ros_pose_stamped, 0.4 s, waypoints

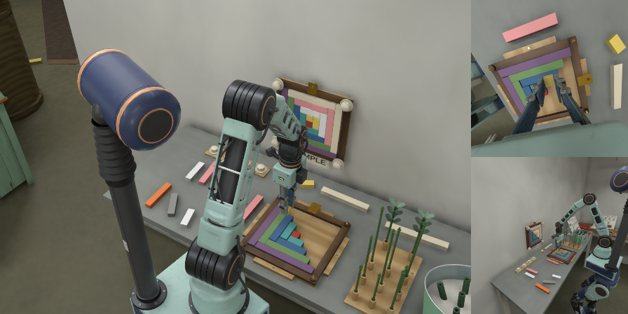R 435 109 93, -1 1 -100, 99 14 0, 22. Base. Camera -426 -528 1205, 54 53 -65, 68 -73 -3
pose: {position: {x: 0.4352, y: 0.1088, z: 0.0925}, orientation: {x: -0.656, y: -0.755, z: -0.002, w: 0.006}}
gripper: {position: 0.0225}
base: {forward: 0.0000, left: 0.0000, turn_left: 0.000}

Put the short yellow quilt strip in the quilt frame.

pose: {position: {x: 0.4537, y: 0.0587, z: 0.0696}, orientation: {x: -0.640, y: -0.768, z: 0.002, w: 0.001}}
gripper: {position: 0.0137}
base: {forward: -0.0002, left: -0.0001, turn_left: 0.000}
